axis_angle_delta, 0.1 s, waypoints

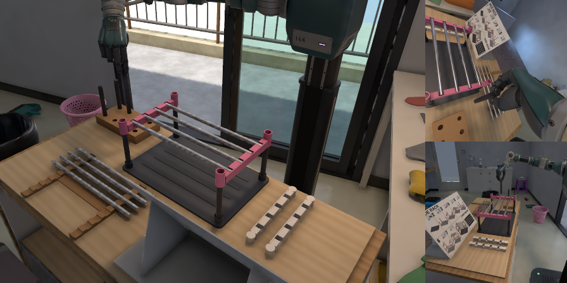R 565 -360 1097, -1 0 -100, 71 70 -1, 9, tips 15 34 125, 24 59 126, 6 58 126, -10 40 63, -22 39 57. Base. Camera 1190 453 1536, -65 -50 -58, -62 79 2

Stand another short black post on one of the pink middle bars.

position: 0.8 3.1 1.3; rotation: 0.39 0.01 0.92 1.0; gripper: 0.0; thumb: 0.0 0.5 -0.1; index: 0.0 -0.2 0.0; middle: 0.0 -0.2 -0.1; ring: 0.0 0.0 0.1; little: 0.1 0.0 0.1
base: 0.0 0.0 0.0
